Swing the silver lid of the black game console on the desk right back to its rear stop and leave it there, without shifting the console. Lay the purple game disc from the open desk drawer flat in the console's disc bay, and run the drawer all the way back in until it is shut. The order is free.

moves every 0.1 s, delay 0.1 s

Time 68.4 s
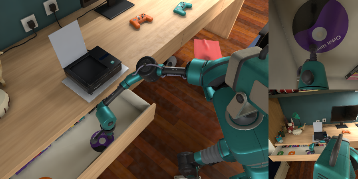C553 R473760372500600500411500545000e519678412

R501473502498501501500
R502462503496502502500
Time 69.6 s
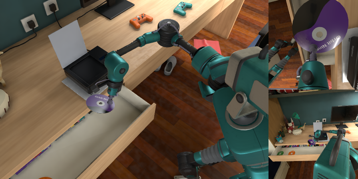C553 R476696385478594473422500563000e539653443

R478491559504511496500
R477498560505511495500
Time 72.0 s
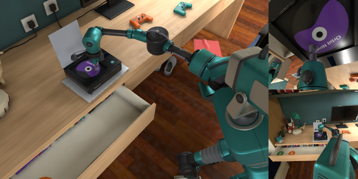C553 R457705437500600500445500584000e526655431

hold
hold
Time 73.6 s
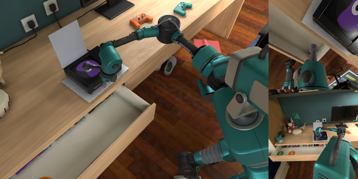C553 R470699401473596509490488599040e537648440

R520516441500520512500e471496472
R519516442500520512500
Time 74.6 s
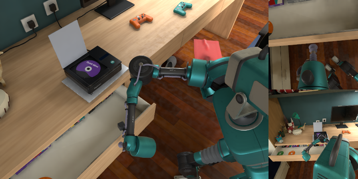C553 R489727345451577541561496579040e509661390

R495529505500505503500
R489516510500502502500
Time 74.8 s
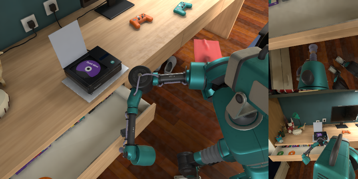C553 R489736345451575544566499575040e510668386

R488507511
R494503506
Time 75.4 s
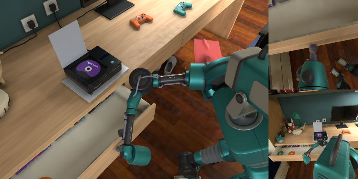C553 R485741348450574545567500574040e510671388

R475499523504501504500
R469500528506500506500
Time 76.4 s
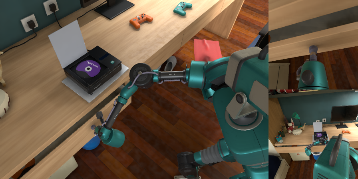C553 R452741379436550559568500574040e511670394

R483500516504500504500
R490500510502500502500
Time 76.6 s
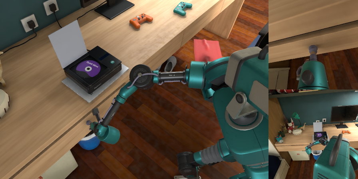C553 R447741383435546560568500573040e511671394

R494500506501499501500
R496500504
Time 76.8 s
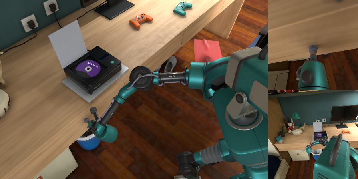C553 R444741386434543561568500574040e511672393

R497500503500500501500
hold
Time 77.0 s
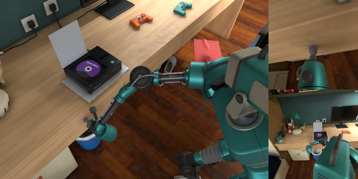C553 R443741387433542561567500574040e511672393

R497500503
R497500504501500500500
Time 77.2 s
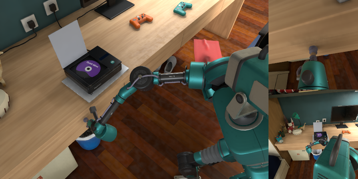C553 R443741387433542561567500574040e511673393

R497499504
R496499504500501501500
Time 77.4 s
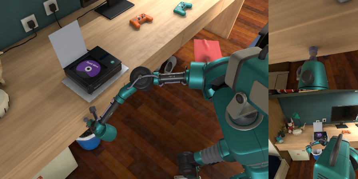C553 R443741387433541561567500574040e511673393

hold
hold
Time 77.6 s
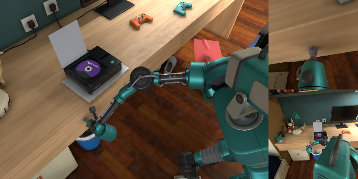C553 R442741388433541561567500574040e511673393

R497500504500500500500
hold
R498499503
R503498499
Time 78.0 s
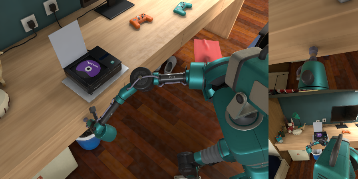C553 R442741387432541561567500574040e511673393

R509497493
R518495484
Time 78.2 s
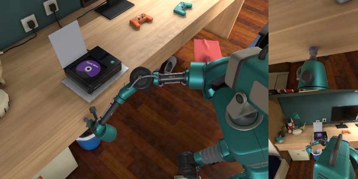C553 R443741387432540562567500574040e511673393

R524491477
R524486477e497486497
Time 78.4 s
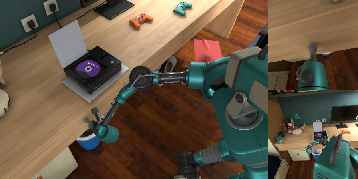C553 R447740384433541562567500574040e511671393

R522483480
R517486485
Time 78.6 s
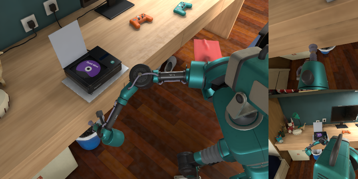C553 R452736379432541561567501574040e510668393

R511491490
R505495495
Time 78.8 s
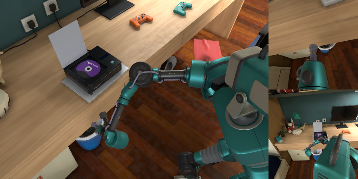C553 R456733375432541561567500574040e510666393

hold
hold
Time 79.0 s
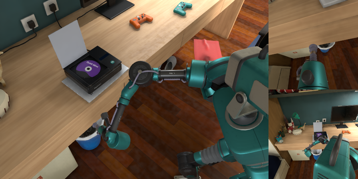C553 R457732374433541562568500574040e510665393

hold
hold
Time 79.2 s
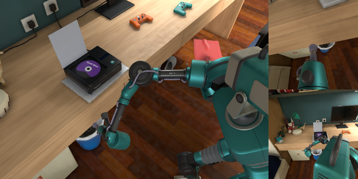C553 R457732374433541562568500574040e510665393

hold
hold
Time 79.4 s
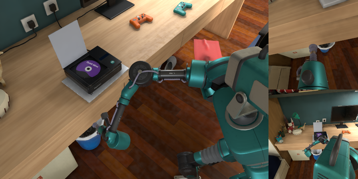C553 R457732374433541562568500574040e510665393

hold
hold
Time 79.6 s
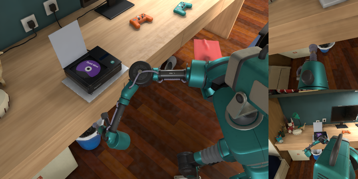C553 R457732374433541562568500574040e510665393

hold
hold
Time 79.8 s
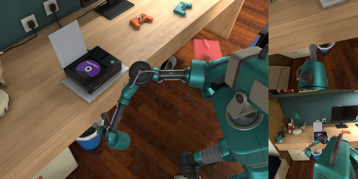C553 R457732374433541562568500574040e510665393

done
